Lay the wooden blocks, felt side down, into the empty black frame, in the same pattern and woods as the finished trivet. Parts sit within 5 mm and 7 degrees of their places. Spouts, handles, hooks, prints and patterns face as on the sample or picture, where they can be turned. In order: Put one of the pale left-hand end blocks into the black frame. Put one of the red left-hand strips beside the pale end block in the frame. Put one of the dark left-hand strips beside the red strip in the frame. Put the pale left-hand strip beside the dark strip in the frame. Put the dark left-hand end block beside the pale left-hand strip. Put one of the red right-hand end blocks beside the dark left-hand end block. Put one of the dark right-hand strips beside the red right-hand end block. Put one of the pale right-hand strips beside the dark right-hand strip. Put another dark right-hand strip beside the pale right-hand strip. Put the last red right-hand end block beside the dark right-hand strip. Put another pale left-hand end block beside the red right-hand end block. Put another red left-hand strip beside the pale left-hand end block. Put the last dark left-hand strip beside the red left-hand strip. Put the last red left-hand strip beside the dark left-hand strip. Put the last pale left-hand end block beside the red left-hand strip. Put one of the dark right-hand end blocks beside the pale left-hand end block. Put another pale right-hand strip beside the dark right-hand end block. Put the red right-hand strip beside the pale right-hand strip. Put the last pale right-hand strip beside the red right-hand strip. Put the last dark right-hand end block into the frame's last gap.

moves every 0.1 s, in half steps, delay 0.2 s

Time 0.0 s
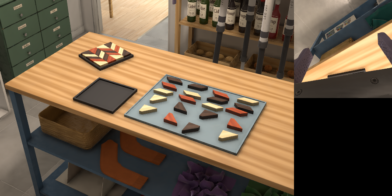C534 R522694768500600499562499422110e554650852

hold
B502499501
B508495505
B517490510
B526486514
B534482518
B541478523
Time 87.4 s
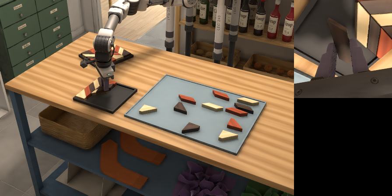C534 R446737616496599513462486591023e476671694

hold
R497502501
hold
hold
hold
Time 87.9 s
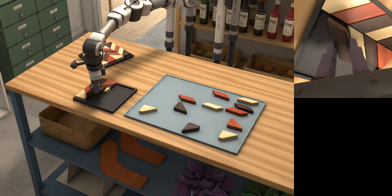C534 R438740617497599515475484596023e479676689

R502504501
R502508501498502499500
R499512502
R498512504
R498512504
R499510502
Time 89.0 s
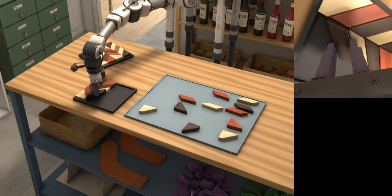C534 R438744618497599514476485596023e478678691

R502508501
hold
hold
R500502500500500500510
R500502500500500500508
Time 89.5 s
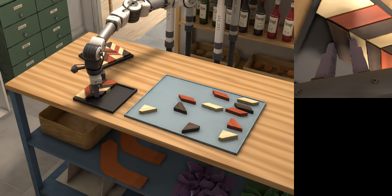C534 R438746618497599514476485596023e477678691

hold
R500502500
R500496500
R500484500
R503468499
R511452496500502500500
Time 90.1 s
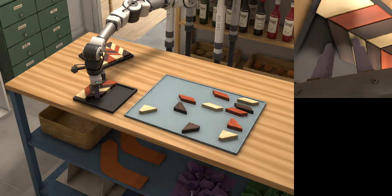C534 R438746618497599514476485596031e477678691

R531448491497506501533
R562458483497512501500
R590472475497518501500
R614488466495522502500
R624498464495524502500
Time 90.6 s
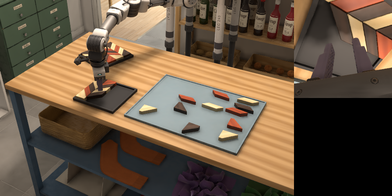C534 R444736616497599513480487597033e476671693

R626500465495524502500
R627500463495526502500
R627500463495526502500
R626500465495526502500
R624500464495524502500
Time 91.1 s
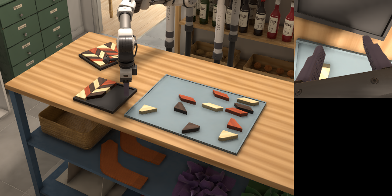C534 R476734606497600509502491600064e480666690

R624500464495524502500
R625500463496526503500
R625504463496526505500
R624508464496526505500
R616512467496524505500
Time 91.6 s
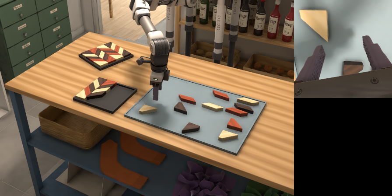C534 R510734596496600506526495597064e491664680

R603516470496520503500
R580518477496516503500
R547514485497510501500
R521510494
R505504498
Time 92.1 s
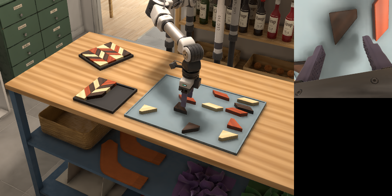C534 R538737587494600504545499590064e509667668

hold
R500500500
hold
B500501500
B500506500
B500513500
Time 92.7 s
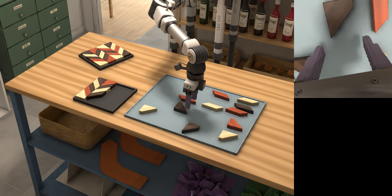C534 R541739586494600503546500589064e511668667

B500520500
B500527500
B500532500
B500536501
B500539501
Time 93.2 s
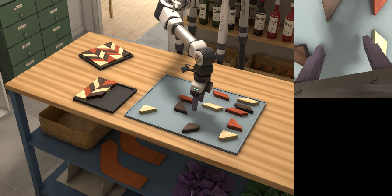C534 R549738581494600503546500589064e518668663

B500540500
B500540500
B500539500
B500536500
B500532500
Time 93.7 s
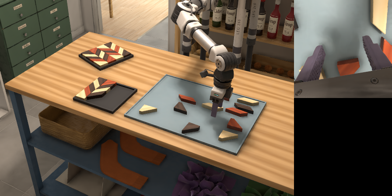C534 R568739571494600503546500589064e536668653

B500526501
B500520501
B500513500
B500506500
hold
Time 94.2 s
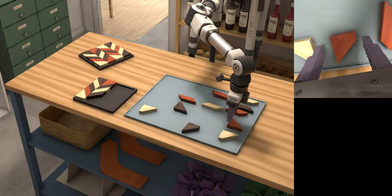C534 R581739563494600503546500589064e550668644

hold
hold
hold
R497510501
R496520503
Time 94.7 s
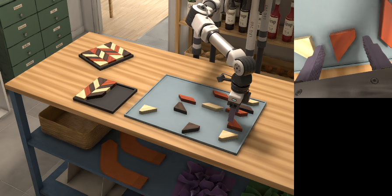C534 R582739563494600503546500589064e551668644

R494526504
R494526504
R496524503
R500520500
R501514498
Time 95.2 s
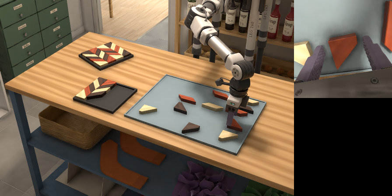C534 R580744564494600503546500589064e550670644

R500510500
hold
hold
R500500500500500500474
hold
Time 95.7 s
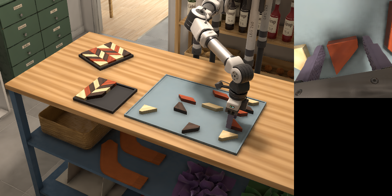C534 R580747564494600503546500589064e550672644

hold
hold
hold
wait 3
R500486500
R500470500
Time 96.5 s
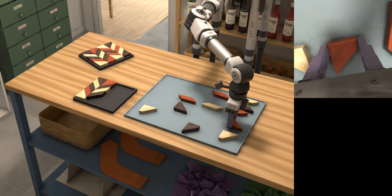C534 R580747564494600503546500589048e550672644

R493452501500498500500
R479446503500492500500
R449450509503480499500
R420464514503466499500
R394480517503456499500
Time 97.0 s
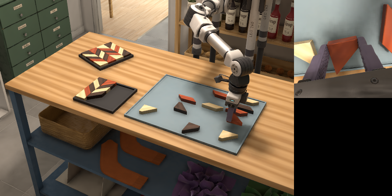C534 R579738564493600503543500590048e549667645

R379494519504450500500
R372500520504448500500
R372502520504448500500
R372500520504448500500
R373500519505446503500
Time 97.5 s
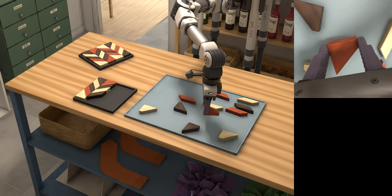C534 R551733569493600503505497600048e534664655

R373500519504446502500
R372500520504446502500
R372498520503448504500
R373500519503448504500
R373504519503446504500
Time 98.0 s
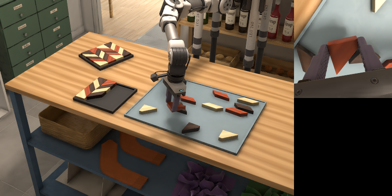C534 R517733575491600503457493590048e523667664

R376510518503446504500
R388514517503452504500
R406518515503460504500
R438516508501474503500
R469512505499486502500
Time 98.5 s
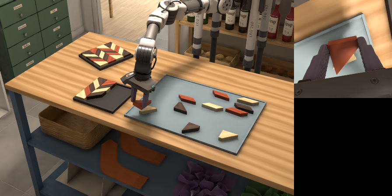C534 R484735581487599500421490561048e519672667

R488504501
hold
hold
hold
R500500500 B500498500
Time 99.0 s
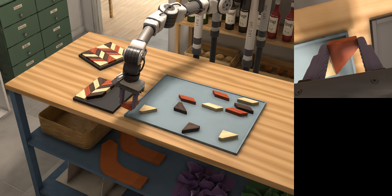C534 R475738583486599498414489550048e519675667

B500493500
B500487500
B500480500
B500473500
B500468500
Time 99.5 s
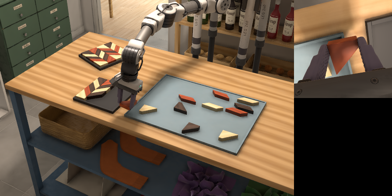C534 R472738584486599498414489550048e516675668

B500464500
B500461500
B500460500
B500459499
B500460499
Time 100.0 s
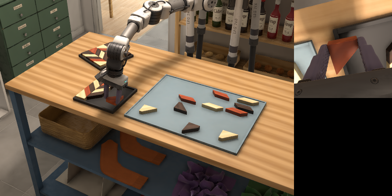C534 R456738594486599498414489550048e501675677

B500462500
B500466500
B500470500
B500475500
B500482500
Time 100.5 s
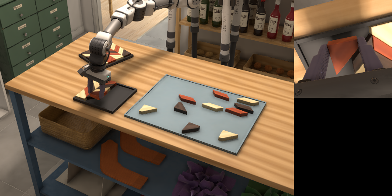C534 R438738604486599498414489550048e483675687

B500489500
hold
hold
hold
hold
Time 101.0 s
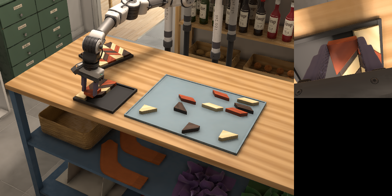C534 R432738607486599498414489550048e476675691

hold
hold
R500504500
R500510500
R500512500
R498512499
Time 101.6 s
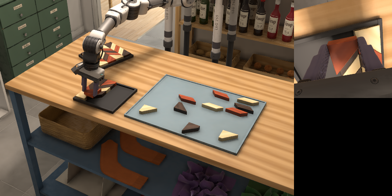C534 R432738607486599498414489550048e476675691

R498512499
R500512500
R501510503
R500510504
R500510504
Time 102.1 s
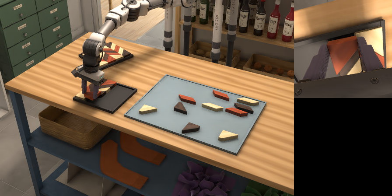C534 R432741607486599498414489550048e476677691

R499510502
R499510502
R499512502
R499512502
R500510500
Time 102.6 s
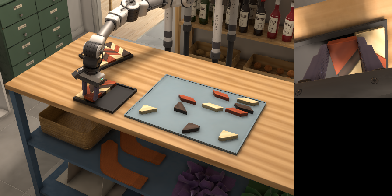C534 R432744608486599498414489550048e475678692

R500510500
R500508500
hold
hold
R500502500500500500510
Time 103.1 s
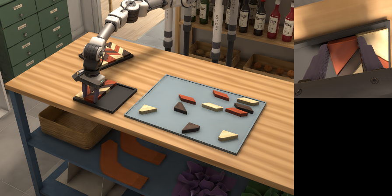C534 R432746608486599498414489550048e475679692

R500502500500500500508
hold
hold
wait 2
R500498500
R500490500
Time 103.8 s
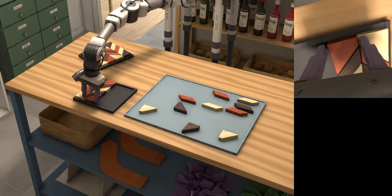C534 R432747608486599498414489550056e475679692

R500476500
R505462498500504500500
R518458495500512500507
R538464490499528497500
R556474485499542497500
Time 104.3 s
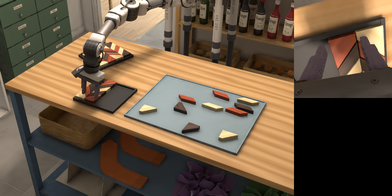C534 R432741608486599499416489552056e475677692

R570486480497552496500
R579496478497558496500
R582502477497560496500
R583500476496562498500
R582500477496562498500
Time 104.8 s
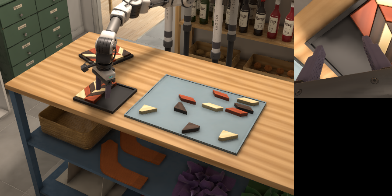C534 R450736603489599502445492583063e478672690

R585500477495562497500
R583500476494562499500
R583502476496560500500
R580506477496560500500
R578510478496560500500
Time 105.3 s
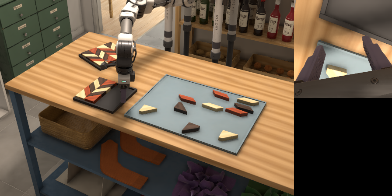C534 R471736596492600503499497600063e483670685

R570516479496554500500
R557518483496542500500
R536516491497526501500
R518510495498514499500
R505506498
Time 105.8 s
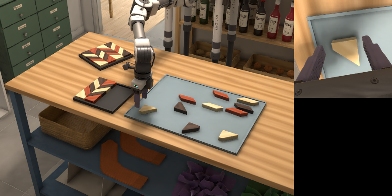C534 R489740590493600503544500590063e490671679

hold
hold
R499510497
R499522497
R501526498
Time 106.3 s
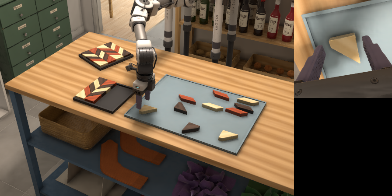C534 R491741590494600503547500588063e491672678

R501522498
R500514500
R500508500
R500504500
hold
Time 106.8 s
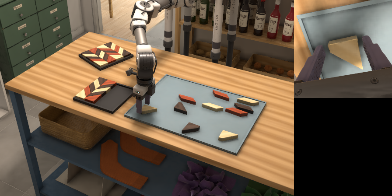C534 R491746590494600503547500588063e491675677

R500500500502500501475
hold
hold
hold
hold
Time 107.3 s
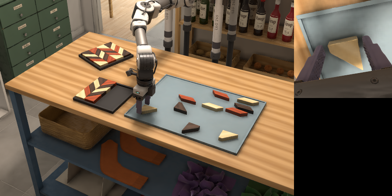C534 R491747589494600504547500588063e492675677

hold
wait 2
R500490500
R500476500500498500500
R495460502500496500500
R489454504500490500500
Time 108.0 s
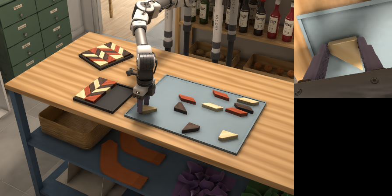C534 R491746589493600504547500588048e492675677

R475458506501476498500
R458468509503462499500
R443484512503452499500
R435496515504444500500
R432500516504440500500
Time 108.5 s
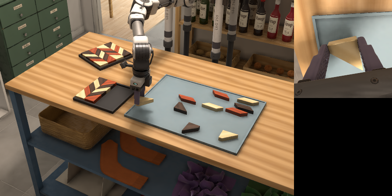C534 R486736591493600503531499595048e490670679

R435500515504440502500
R433500514504440502500
R433500514504438502500
R432500516504438502500
R433500514504440502500
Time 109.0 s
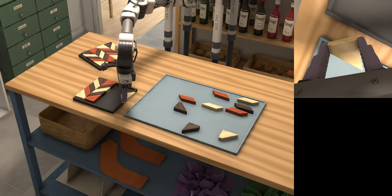C534 R468735595491600502478496597048e484671683

R433504514503440504500
R436510513503440504500
R443516512503446504500
R450518511501456503500
R468516507499470502500
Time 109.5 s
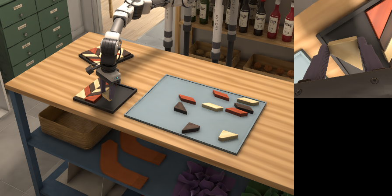C534 R450736600488599500430492571048e480673687

R483512503500484500500
hold
R499502502502498501500
R500500500
R500500500500500500500
